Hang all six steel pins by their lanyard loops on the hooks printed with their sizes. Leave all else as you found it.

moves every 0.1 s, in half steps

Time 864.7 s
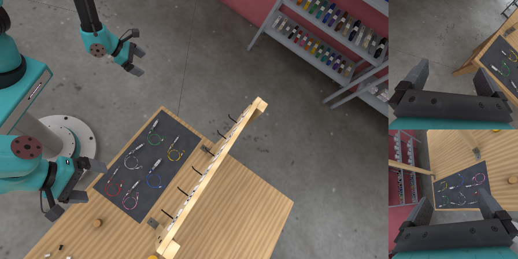C567 R462663266577564494451552430094 L483693393579561495502489401094

hold
hold
L500500498502502500500
L503502497502504500500
L504502493504506501500
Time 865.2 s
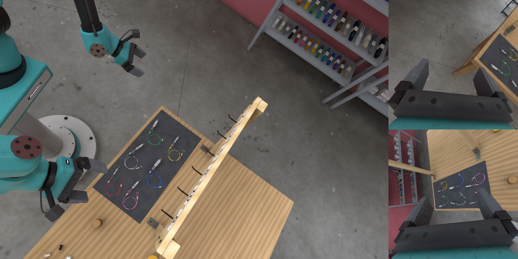C567 R462663266577564494451552430094 L484693393579561494500491400094

L504502491506508501500
L507502487508512502500
L507504485510514502500
L508504481512516501500
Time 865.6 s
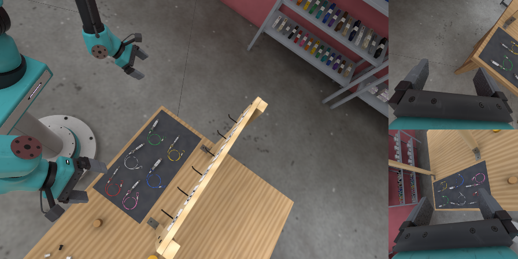C567 R462663266577564494451552430094 L485694390578562491491497400094

L511504480514520501500
L512506476514522501500
L512506474516524502500
L512506472518526502500
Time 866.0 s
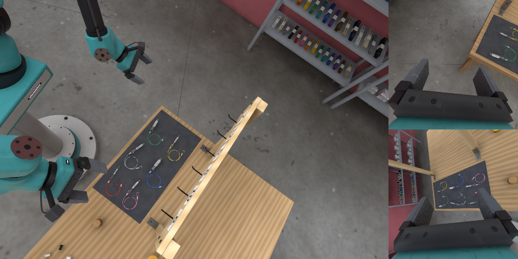C567 R462663266577564494451552430094 L488695384575565486474509404094

L513504470520528500500
L511506468520532500500
L512506464520534500500
L514506464523536499500
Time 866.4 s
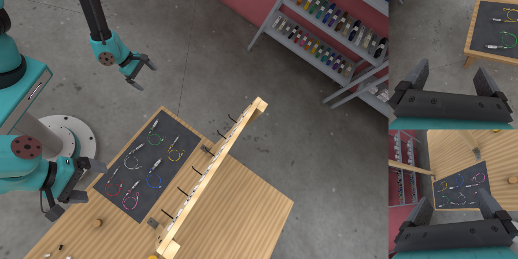C567 R462663266577564494451552430094 L491696377570568479452524416094

L515506462525540497500
L513506460525542497500
L512506457525544497500
L512506456526546495500
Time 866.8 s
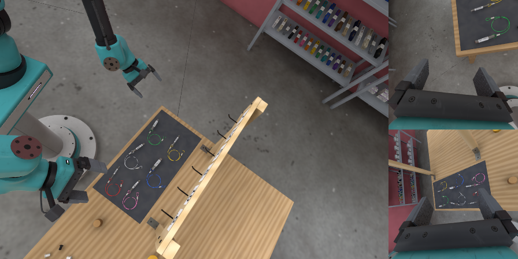C567 R462663266577564494451552430094 L494698368564571470429540442094

L512506456526548494500
L512504456526550494500
L510504453526552492500
L508504453527554490500
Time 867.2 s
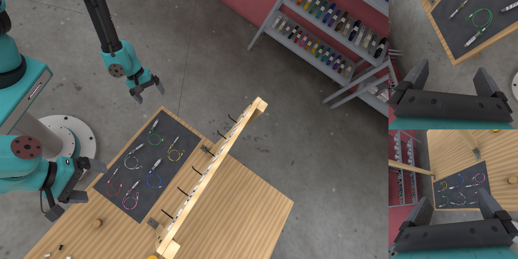C567 R462663266577564494451552430094 L496699358555575463417552483094

L508504455527554490500
L507502452527556490500
L505502452525560487500
L506502454523560487500
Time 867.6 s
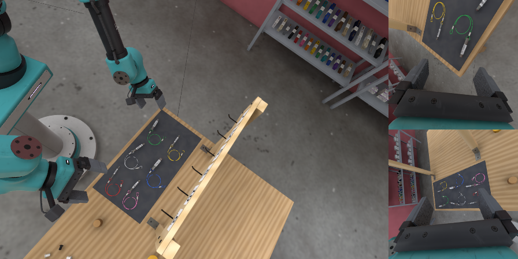C567 R462663266577564494451552430094 L498700347544579456425559530094

L504502456523560487500
L502500455524562485500
L502500455522562482500
L500498455522562482500
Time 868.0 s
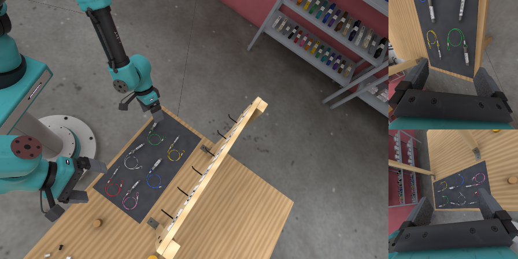C567 R462663266577564494451552430094 L498700339533582453451557566094

L499498457520564484500
L499498461518564485500
L497498456516570483500
L497498460516568483500
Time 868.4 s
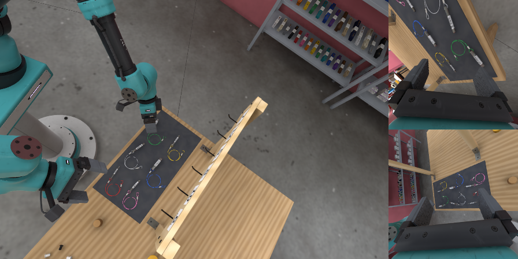C567 R462663266577564494451552430094 L498700330521586453497549587094

L498498465516564483500
L498494465514564483500
L495496468512564484500
L494496470509562486500
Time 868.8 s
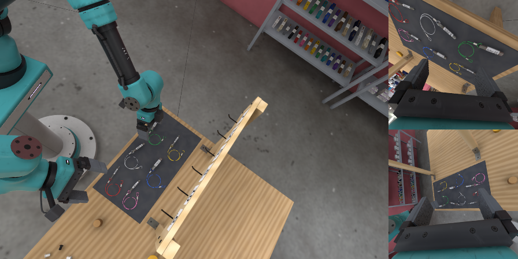C567 R462663266577564494451552430094 L497699321507589455551535579094

L496494472509560486500
L495494474509560486500
L495496474509558488500
L495494474507558487500
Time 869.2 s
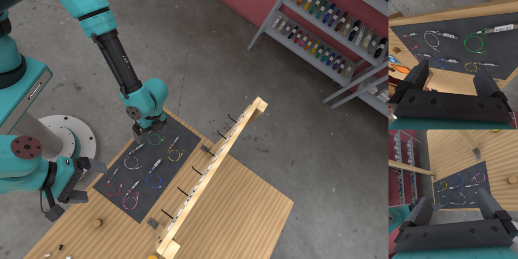C567 R462663266577564494451552430094 L496698315497592461584523549094

L495494478505556489500
L494494480504554491500
L496494481504552491500
L496492483504550491500
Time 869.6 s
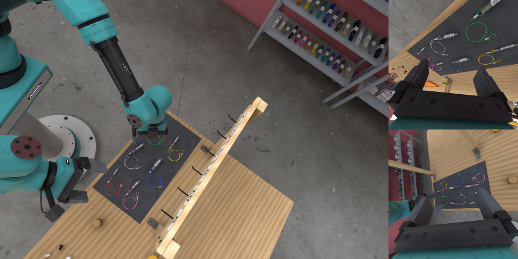C567 R462663266577564494451552430094 L495696311490594467598515512094

L495494485504546493500
L495492485504544493500
L495492487501542494500
L497492487501540496500
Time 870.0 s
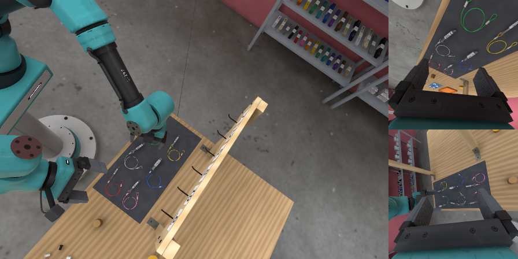C567 R462663266577564494451552430094 L494695308485595472598510483094

L496494489501538496500
L496494489501536496500
L498494491501532496500
L497496493500528498500
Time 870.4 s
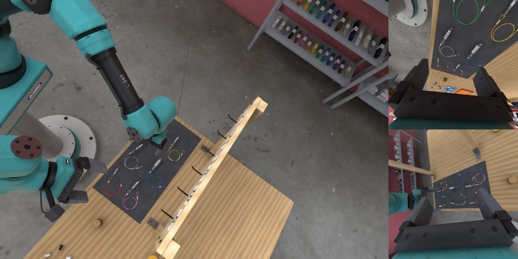C567 R462663266577564494451552430094 L493693306481596478589508454094

L497494493500524498500
L497496493500522498500
L497496493500520498500
L499498496500516500500
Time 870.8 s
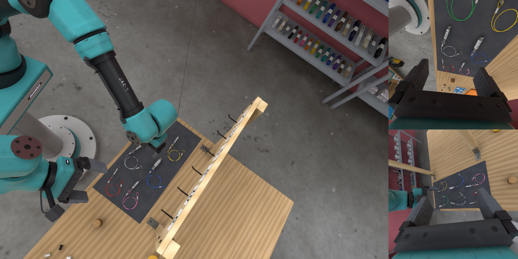C567 R462663266577564494451552430094 L492692304479596482580507440094

L498496498500512500500
L498498500500510500500
L498498498500508500500
hold
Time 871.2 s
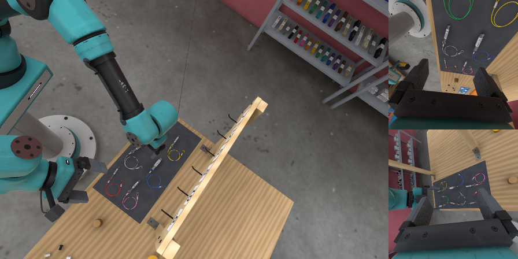C567 R462663266577564494451552430094 L492692304477596484576507435094

hold
hold
R491500459500508500500 L507504487500506500460
R479500418502516500500 L513508470498514500460
R473500402502520500500 L517514451498522500460
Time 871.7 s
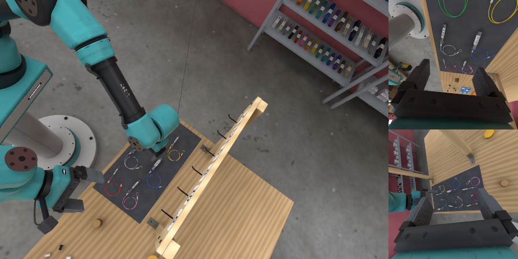C567 R459663257576564490447552433094 L494693301477596484572506431085

R470500405500520500500 L522518437496526499460
R468500407500520500500 L525528426496528501460
R468500415500518498500 L530534423496528501460
R479502448500512500500 L532542423496526499460
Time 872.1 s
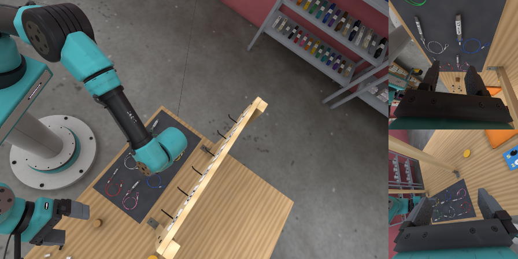C567 R453662239574564480439553441094 L498697288473596487558505419054

R491500484500504500500 L533546425494526499462
L533550436494528501500
L529550451496526499500
L525544469496522499500
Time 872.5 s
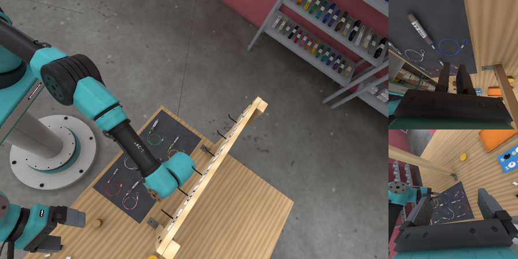C567 R451663235574564478437553443094 L506708272471595490538502408013

L518534482496518499500
L510518492498510500500
L503506497
hold
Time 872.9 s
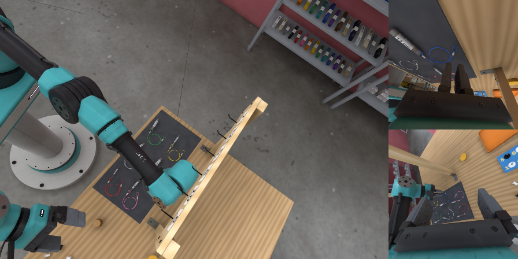C567 R451663235574564478437553443094 L508713269470595491530500405011

hold
L498514502500502500500
L493528503500504500500
L489536502500506500500
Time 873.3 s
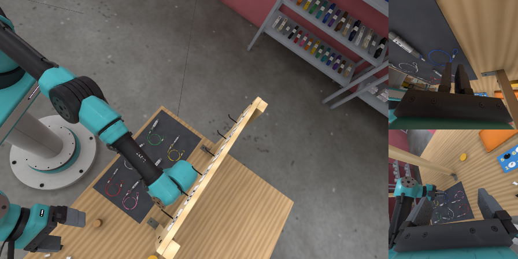C567 R451663235574564478437553443094 L508716270470595491529500404011

L489532502498506500500
L492526500
L496518499500502500500
L496510499
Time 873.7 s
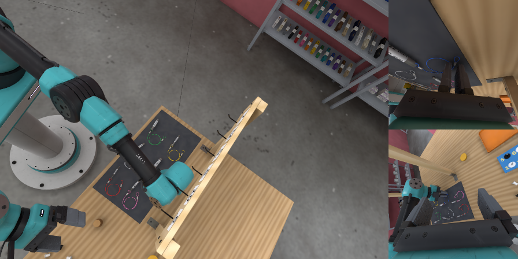C567 R451663235574564478437553443094 L506722270470595492525500403011

hold
hold
L500502500500500500489
hold
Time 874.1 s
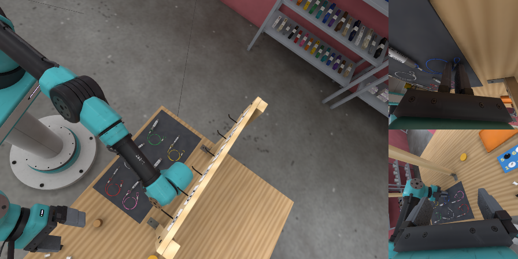C567 R451663235574564478437553443094 L506722270470595492525500403011

hold
hold
hold
hold
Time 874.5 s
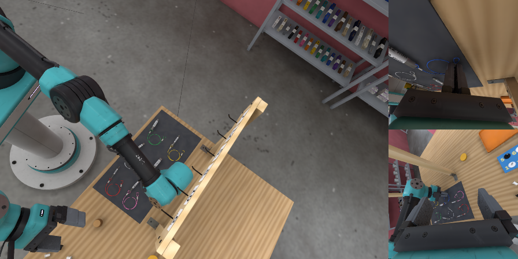C567 R451663235574564478437553443094 L506722270470595492525500403003

L500486498
L500468500
L498448508500502492500
L496432520500506484500
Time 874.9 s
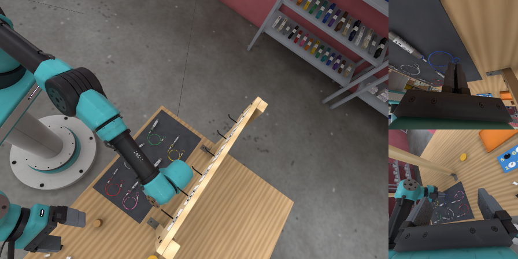C567 R451663235574564478437553443094 L506714271474596492524499403003

L495416532497510475500
L493412541498512471500
L492406543497514469500
L492408543497514469500
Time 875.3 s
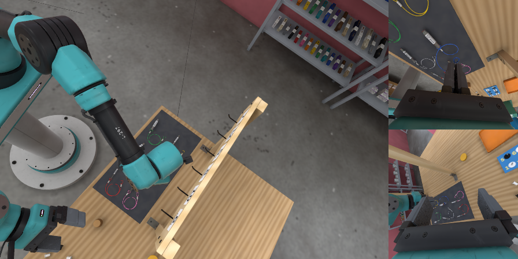C567 R451663235574564478437553443094 L504694280495599491514492401003

L494408544499512467500
L493408539499512467500
L494408538499514469500
L497410534497514469500
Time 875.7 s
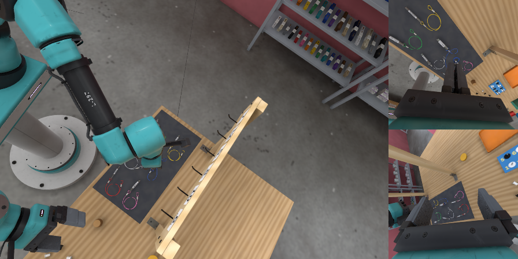C567 R451663235574564478437553443094 L503674288519598489501489401003

L498410528497512469500
L499408522497512469500
L500408516499512467500
L502408511499512467500
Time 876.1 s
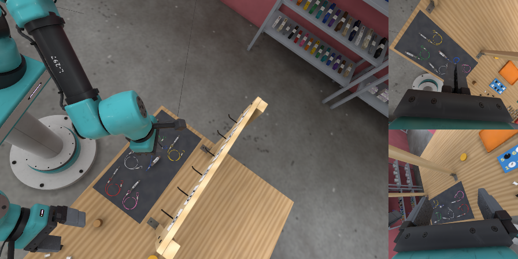C567 R451663235574564478437553443094 L503656293538591486491488401003

L509404506497514469500
L519400506497514469500
L528402510497512469500
L534402512497512467500
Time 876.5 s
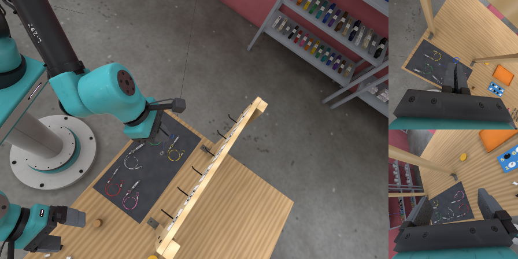C567 R451663235574564478437553443094 L506634294557579479478490403003

L536408512497514467500
L537412510497514467500
L539422511497512469500
L540432513497512469500
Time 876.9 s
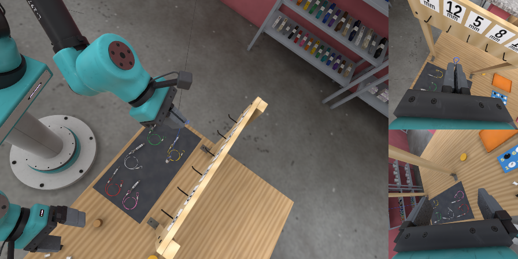C567 R451663235574564478437553443094 L515613297574561471466497406003

L539442511496512472500
L536450512497508479500
L535462510499504487500
L534472512499502496500
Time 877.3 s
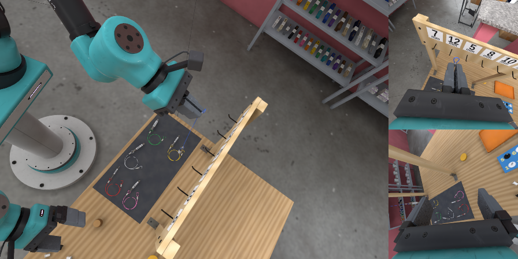C567 R451663235574564478437553443094 L523604300580550466461500408003

L527482508
L519490506
L510496502
hold
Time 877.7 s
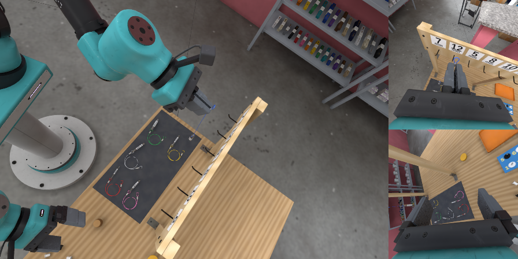C567 R451663235574564478437553443094 L527602301580550466461500408003

hold
hold
hold
hold
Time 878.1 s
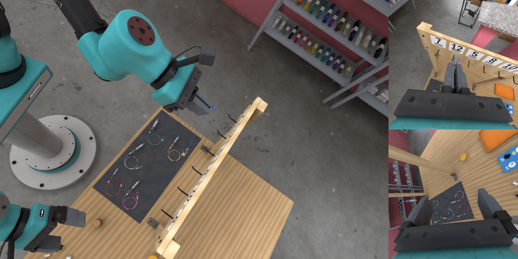C567 R451663235574564478437553443094 L527602301580550466461500408003

hold
hold
hold
hold
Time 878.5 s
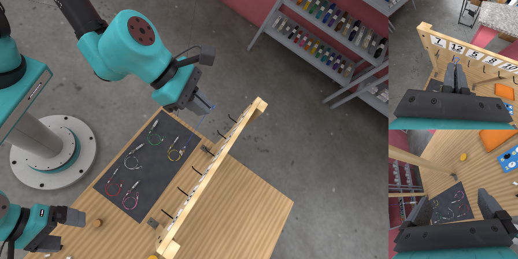C567 R451663235574564478437553443094 L527602301580550466461500408003

hold
hold
hold
hold
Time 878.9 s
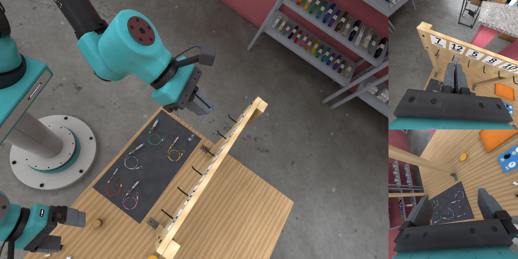C567 R451663235574564478437553443094 L527602301580550466461500408003

L502510500501502504500
L504520499503504507500
L504530499502504511500
L506538499501504515500
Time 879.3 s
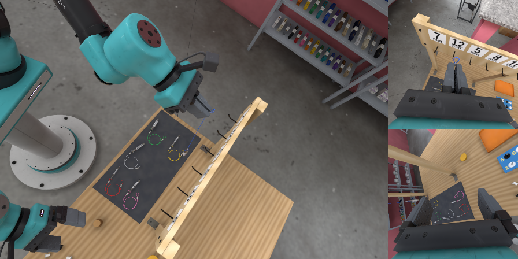C567 R451663235574564478437553443094 L528607301575555464458498409003

L506544499503506515500
L507544497503506515500
L509540496503506515500
L514538493503506515500
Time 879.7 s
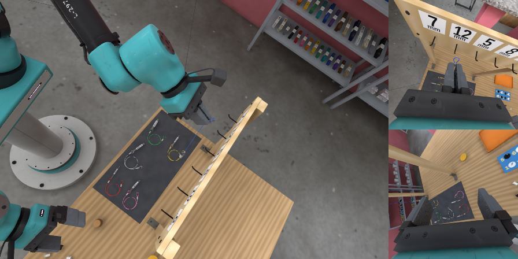C567 R451663235574564478437553443094 L530616300567564462454495411003

L514528493504504511500
L512518492502502509500
L507506495501502504500
hold
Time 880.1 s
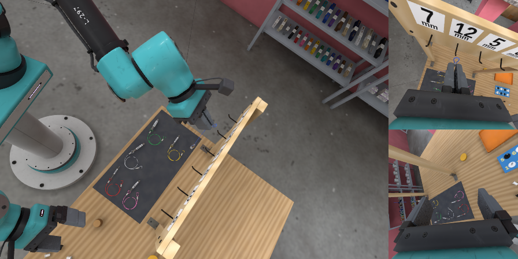C567 R451663235574564478437553443094 L532620299562568461453494412003

hold
hold
hold
hold
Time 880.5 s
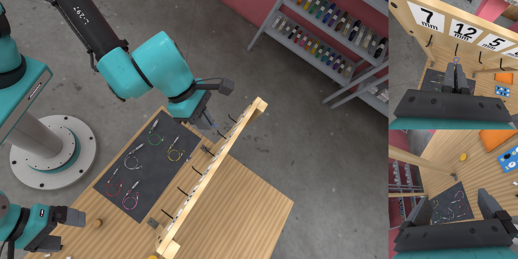C567 R451663235574564478437553443094 L532619299562568461453494412003

L508510493
L517518489
L517524489
L514522493
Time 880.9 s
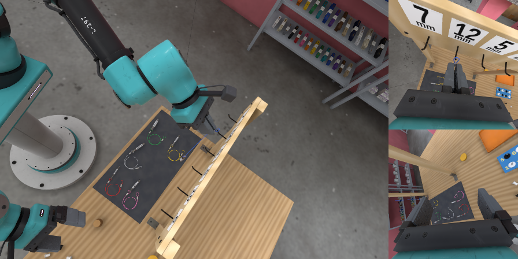C567 R451663235574564478437553443094 L535623297562568461453494412003

L514520491
L515514489
L510510492
hold
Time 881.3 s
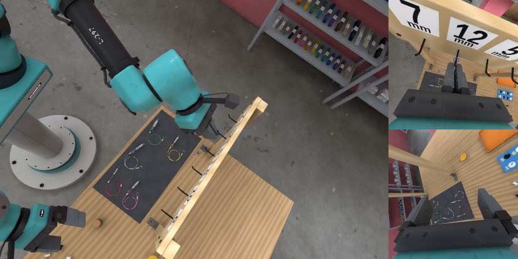C567 R451663235574564478437553443094 L537626295562568462453494412003

hold
hold
hold
hold
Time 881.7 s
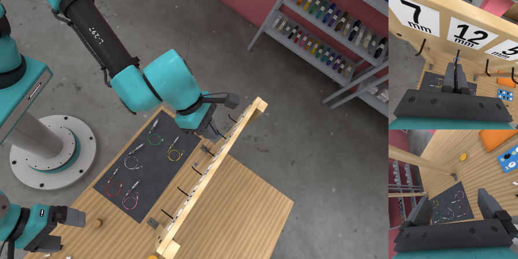C567 R451663235574564478437553443094 L537626295562568461453494412003

L500500500500500502510
L500500500500500502508
hold
hold
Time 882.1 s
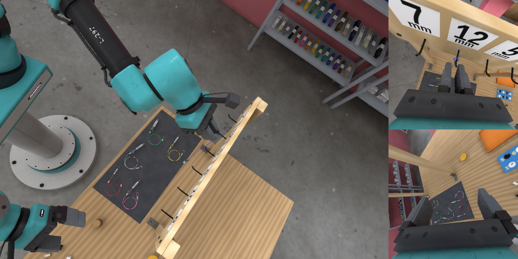C567 R451663235574564478437553443094 L537626295562568461453493412011

L495500503
L486502509
L473506519500498502500
L461514528498492508500
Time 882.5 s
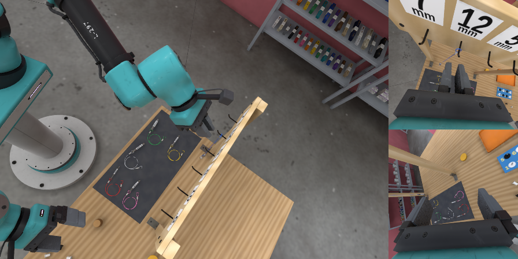C567 R451663235574564478437553443094 L533627298562569462454492411011

L451524534497484516500
L447536537495478521500
L449548536497474524500
L454556533496472526500
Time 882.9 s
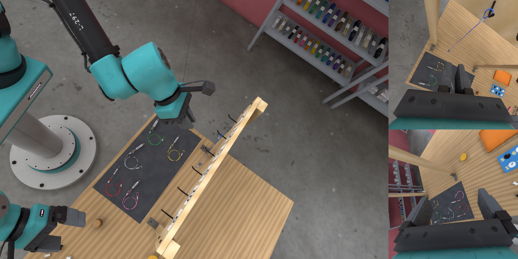C567 R451663235574564478437553443094 L522636306556577470472483405011

L458560532496472528500
L463562529494472527500
L466566525494474527500
L470568524496474528500
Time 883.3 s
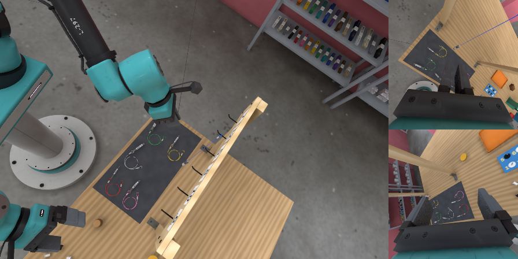C567 R451663235574564478437553443094 L514650312544586476497475403011

L472570523496472528500
L477570520496472526500
L480570518496474526500
L482572516494474527500
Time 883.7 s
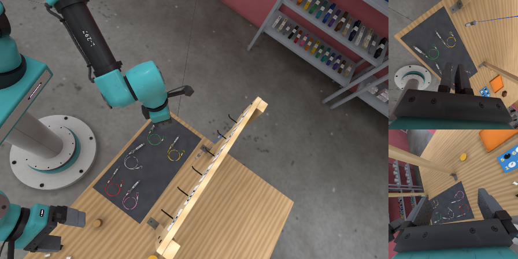C567 R451663235574564478437553443094 L509666316530593481522474406011

L484572515494474527500
L486574515496472526500
L487576511496472526500
L492574508496474528500
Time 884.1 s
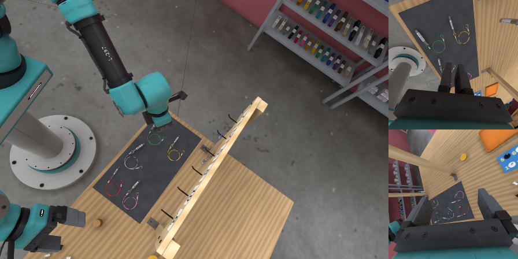C567 R451663235574564478437553443094 L506682319515597482546477414011

L496574509494474527500
L496576507494474525500
L501578504496472526500
L504578501496472526500
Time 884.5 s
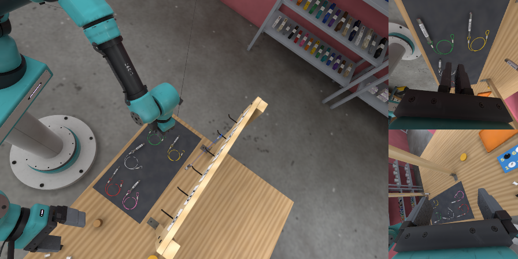C567 R451663235574564478437553443094 L506699320499598479567485427011

L508574500494474525500
L511568496494474527500
L512556494494474525500
L512544492496478520500
